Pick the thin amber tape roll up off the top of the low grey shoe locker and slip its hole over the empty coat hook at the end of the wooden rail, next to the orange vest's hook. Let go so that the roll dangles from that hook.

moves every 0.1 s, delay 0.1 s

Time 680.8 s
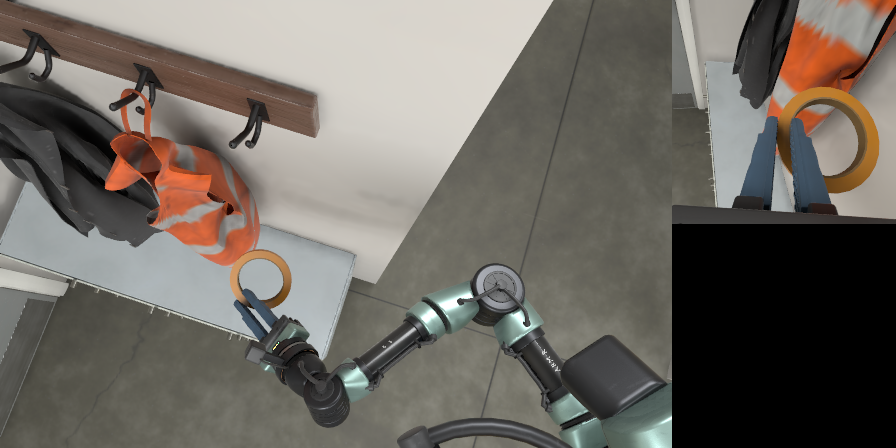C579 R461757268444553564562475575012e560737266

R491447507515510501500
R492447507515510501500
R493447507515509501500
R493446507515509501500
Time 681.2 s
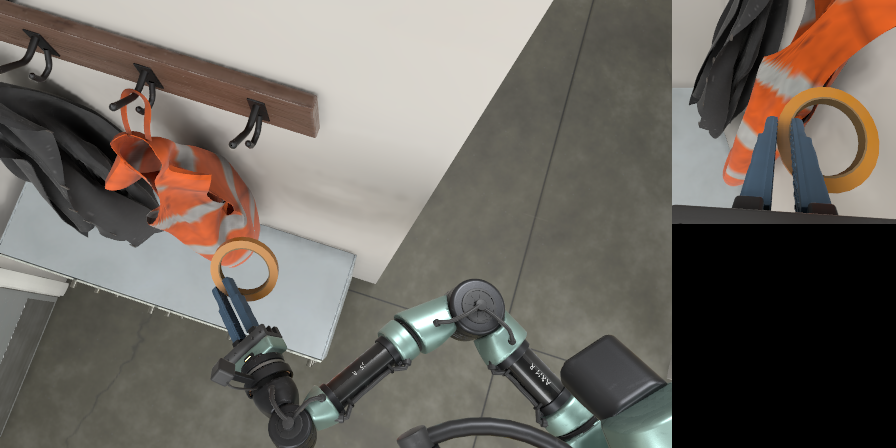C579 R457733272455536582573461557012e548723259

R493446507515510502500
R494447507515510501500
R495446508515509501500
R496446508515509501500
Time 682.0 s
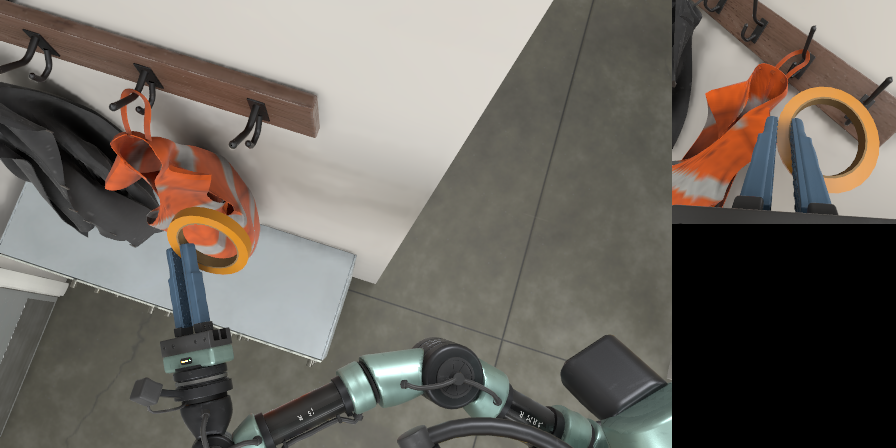C579 R453686279483494598584447512012e535703238

R502468508509505500500
R502479506507503500500
R502488504504502500500
R501494502
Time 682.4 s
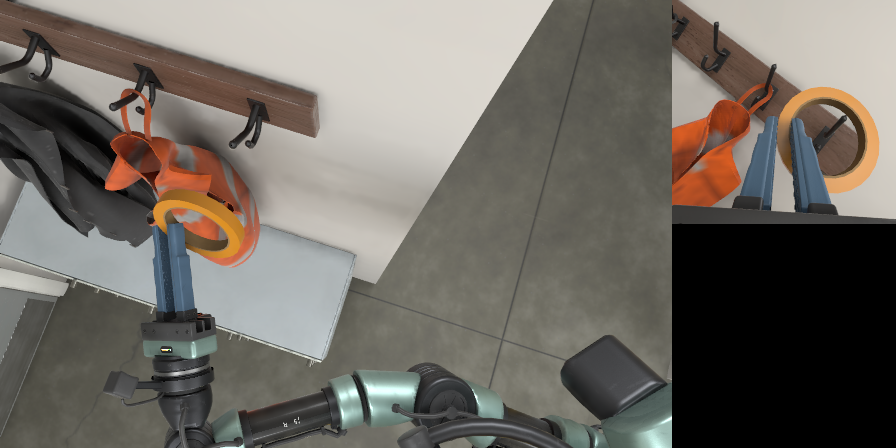C579 R453672283491480597585447497012e532701231

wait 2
R500500500
hold
R500500501
R502499505
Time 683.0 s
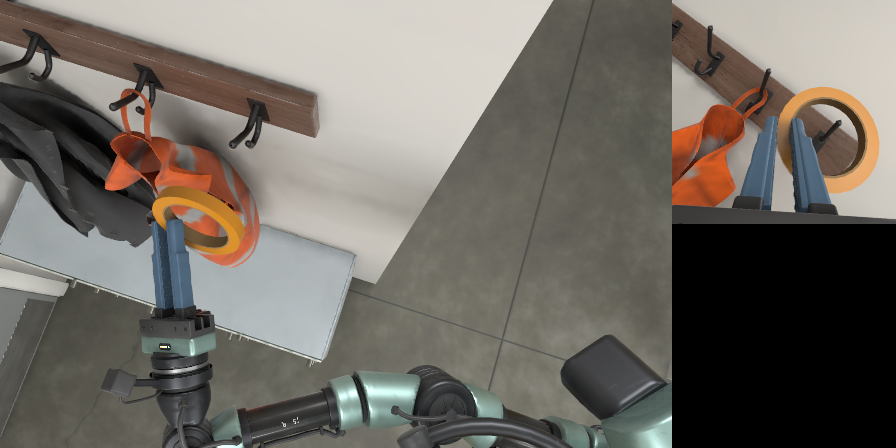C579 R454670283492478597585447495012e532700230

R505497510
R511491518
R515487525501499501500
R515490529
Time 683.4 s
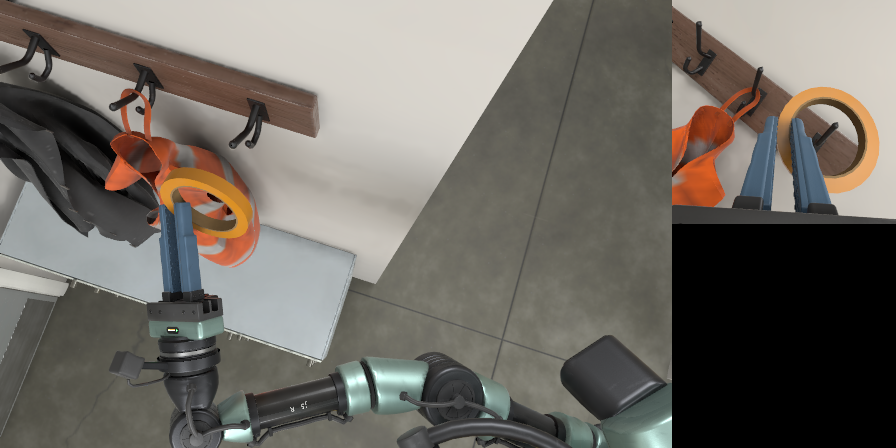C579 R457667289492478597585447496012e534699234

R513497529
R509503525e512497516
R507509521
R506512517
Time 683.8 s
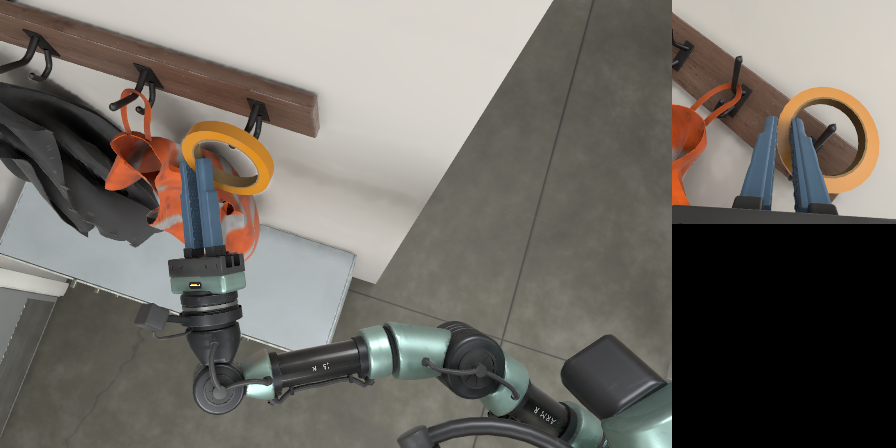C579 R462667301491477597585448496012e541697244

R505514515
R504514512
R503515510
R503515510
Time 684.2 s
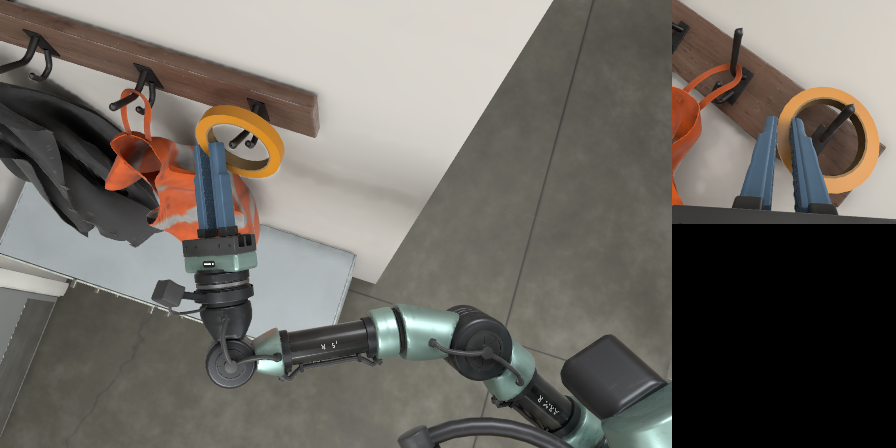C579 R464673307491478597585448496012e544699249

R502514508502500499500
R502511508505500498500
R502508507508500497500
R503506507510500497500
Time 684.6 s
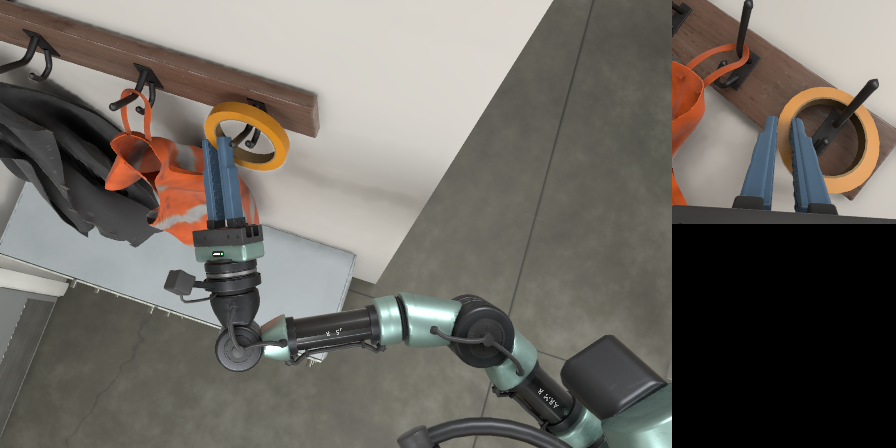C579 R465679310490473596584446493012e546702253

R502507506512500497500
R502507506512500496500
R501506505511500496500
R502504505509500497500
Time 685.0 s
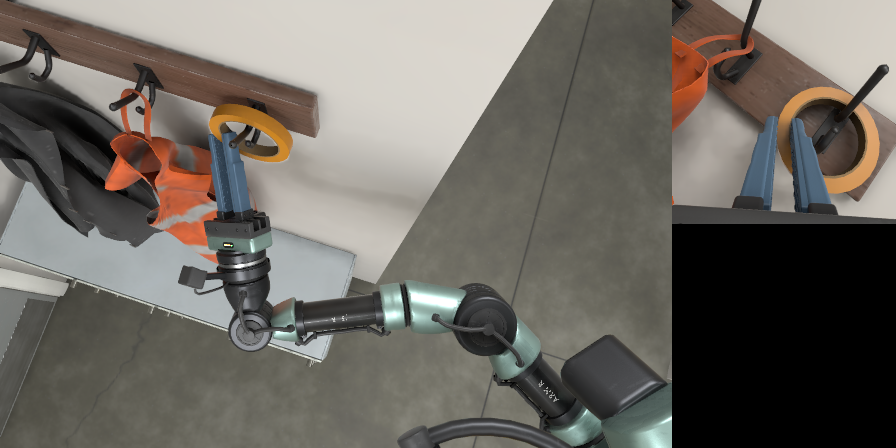C579 R466682313488457590581444484012e549706256

R502503504508500497500
R501502503506500498500
R500502502503500499500
R500502501501500500500
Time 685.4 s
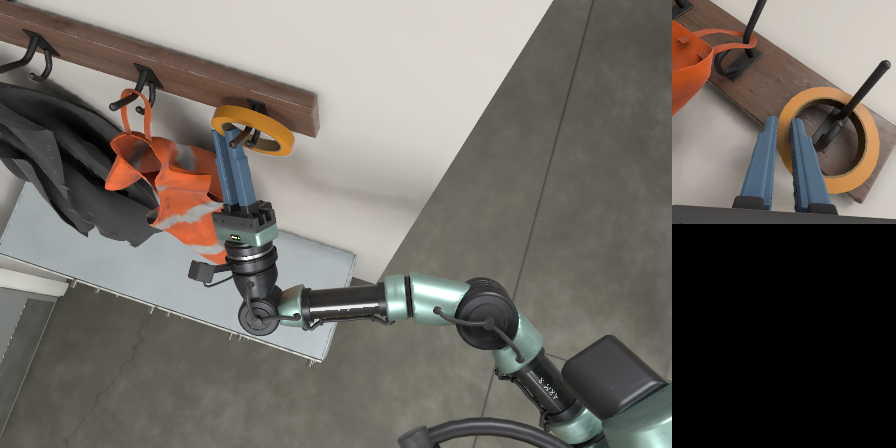C579 R467682315486448584579443477012e550708258

hold
hold
R500502500500500500514
hold
R500501500
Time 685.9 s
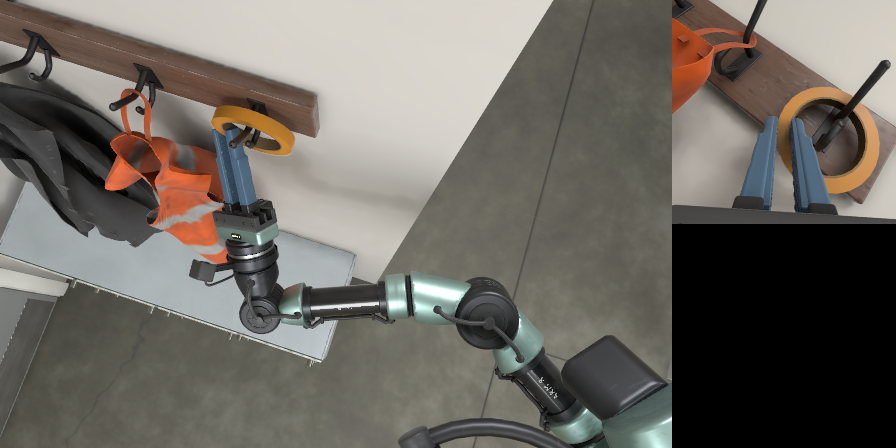C579 R467683315486447584578443477018e551708259

hold
R500500497
R500502494
R499504488
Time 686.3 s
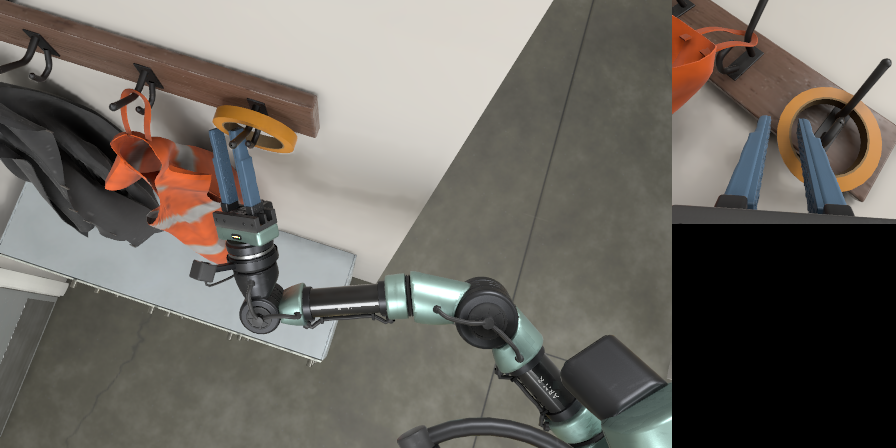C579 R467683314486447584579443477026e551708259

R498506482
R497508474500500501540
R496510465500500501540
R495512459500500500540
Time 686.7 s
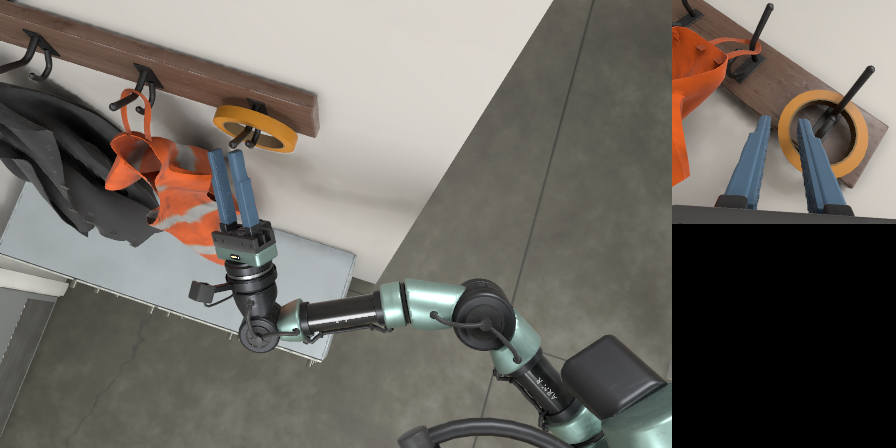C579 R466686307486447584579443477030e549709258

R494513459500501500535
R494512462
R495510469e488501487
R496507478500500500500
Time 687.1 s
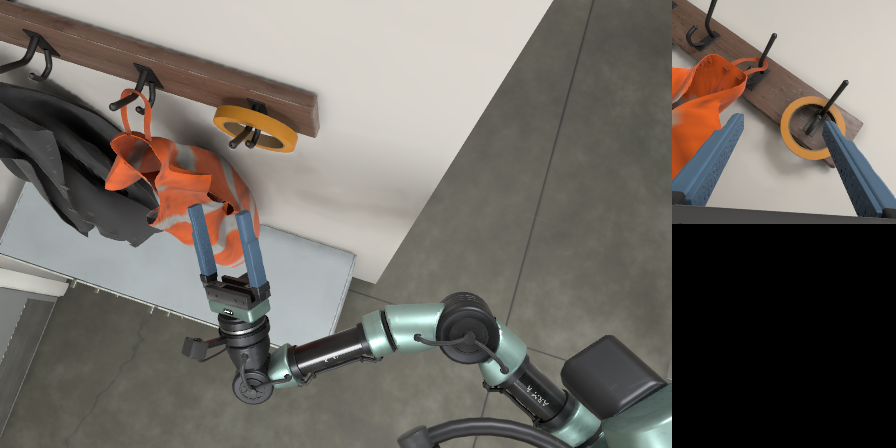C579 R464691289487447584579443477080e544711253

R498504486
R499502493
hold
R500500500
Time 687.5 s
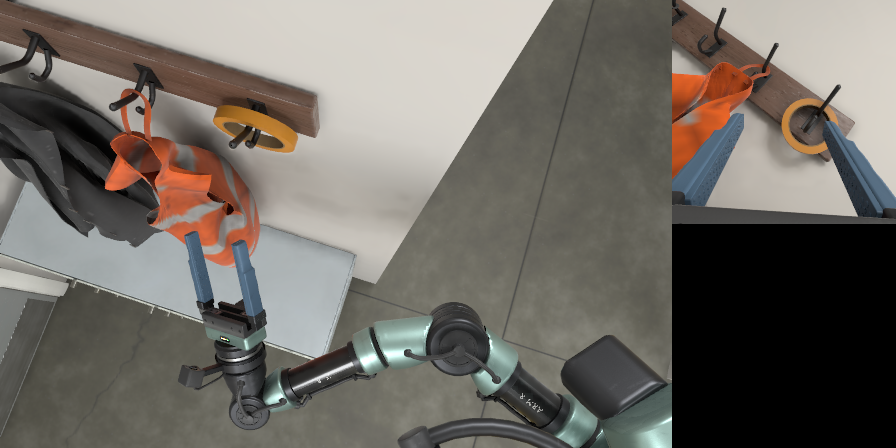C579 R462693282487447584579443477080e541711250

hold
hold
hold
hold
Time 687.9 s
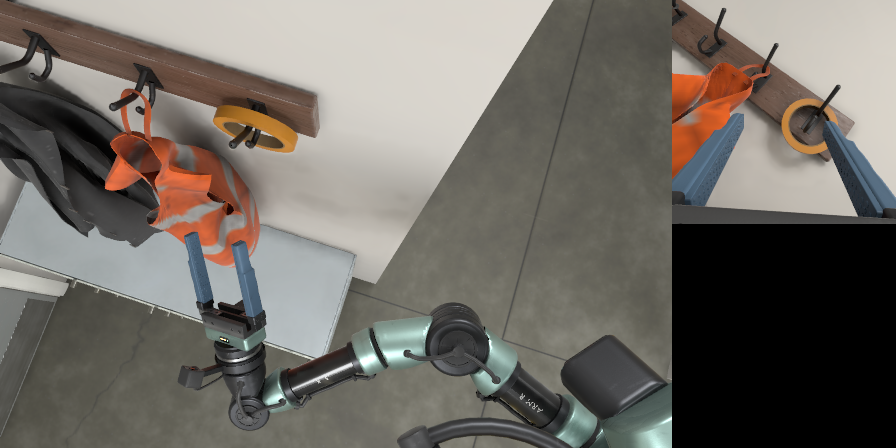C579 R462693282487447584579443477080e541711250

hold
hold
hold
hold
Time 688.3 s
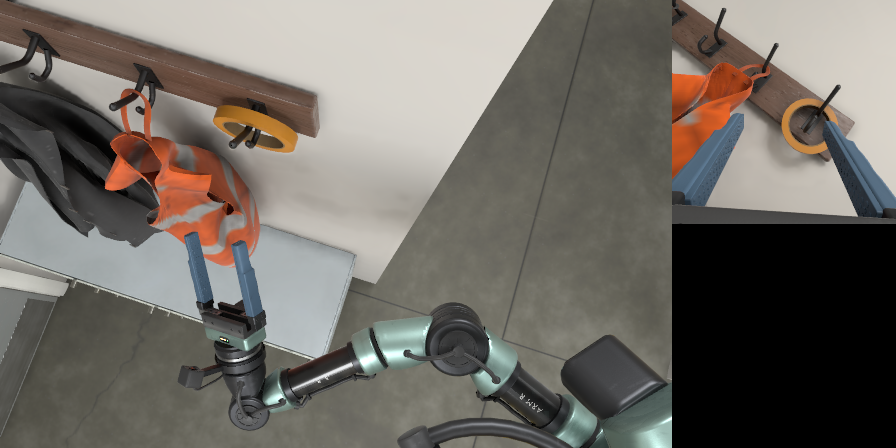C579 R462693282487447584579443477080e541711250

done
